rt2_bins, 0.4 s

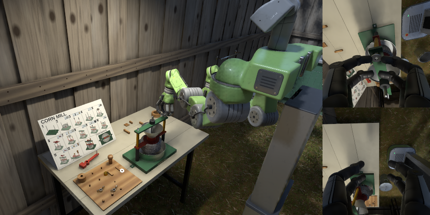R 457 -377 252, 0 14 -99, -100 -1 0, 53, tips 18 -35 146, 18 35 146, -18 35 146, -18 -35 146. L 589 -101 248, 4 20 -98, -97 25 1, 16, tips 18 16 131, 18 -16 130, -18 -12 129, -18 12 129. Base. Camera -178 856 932, 56 -69 -46, -75 -66 7

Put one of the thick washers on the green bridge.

0 128 128 128 128 128 128 146 128 128 128 128 128 128 128 128 128 128 128 128 128 127 127 128 128 128 253 128 128 128 128 128 128 128 129 127 128 127 127 128 128 128
